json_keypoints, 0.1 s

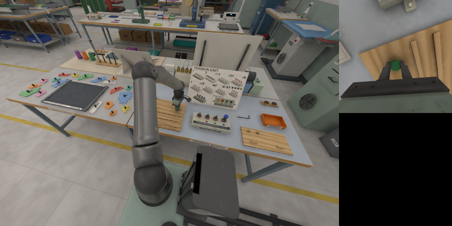R 47 -566 24, 0 0 -100, 25 97 0, 27. Base. Camera -48 75 735, 16 -62 -77, -97 -25 0
{"arm": {"points": [47.3, -566.2, 144.3, 41.0, -589.0, 24.4, 52.7, -543.3, 24.3]}, "base": [0.0, 0.0, 0.000]}

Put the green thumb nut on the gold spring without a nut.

{"arm": {"points": [45.4, -566.6, 155.3, 40.3, -586.2, 35.4, 49.6, -547.1, 35.3]}}
